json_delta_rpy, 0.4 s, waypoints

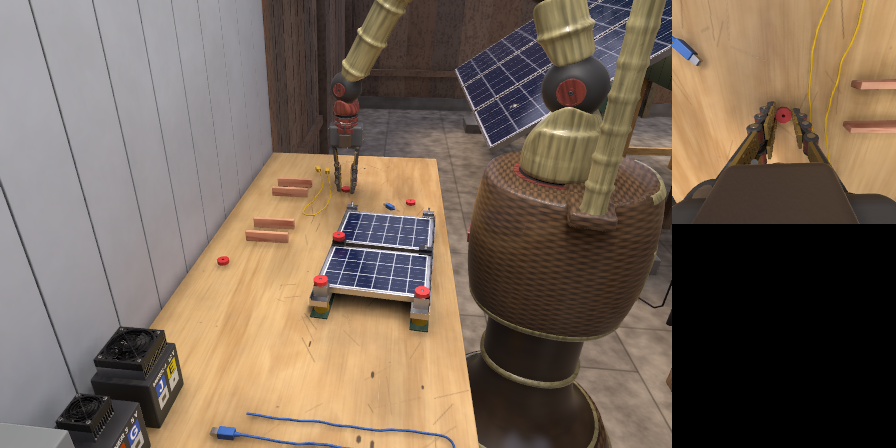R 568 -90 24, 0 0 -100, 97 26 0, 25. Base. Camera 136 1117 584, 32 -82 -47, -93 -36 -1

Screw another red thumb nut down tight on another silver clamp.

{"arm": {"position": {"x": -0.4, "y": 1.4, "z": 11.6}, "rotation": {"roll": 0.0, "pitch": 0.1, "yaw": 0.5}, "grip": 0.11}, "base": {"forward": -0.1, "left": -0.1, "turn_left": 0.0}}
